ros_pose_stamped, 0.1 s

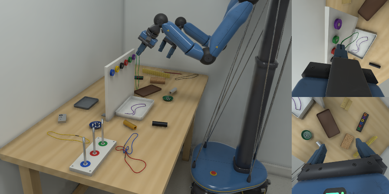R 517 -57 242, 39 14 -91, 66 -73 17, 94. L 620 257 320, 52 -7 -85, -84 10 -53, 2. Base. Camera 272 1738 756, 18 -89 -42, -98 -22 4
right_pose: {position: {x: 0.5168, y: -0.0568, z: 0.2422}, orientation: {x: 0.907, y: 0.365, z: 0.212, w: 0.006}}
right_gripper: {position: 0.0940}
left_pose: {position: {x: 0.6204, y: 0.2570, z: 0.3199}, orientation: {x: -0.637, y: 0.721, z: -0.207, w: 0.180}}
left_gripper: {position: 0.0019}
base: {forward: 0.0000, left: 0.0000, turn_left: 0.000}

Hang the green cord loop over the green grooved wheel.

right_pose: {position: {x: 0.5167, y: -0.0568, z: 0.2422}, orientation: {x: 0.907, y: 0.365, z: 0.212, w: 0.006}}
left_gripper: {position: 0.0002}
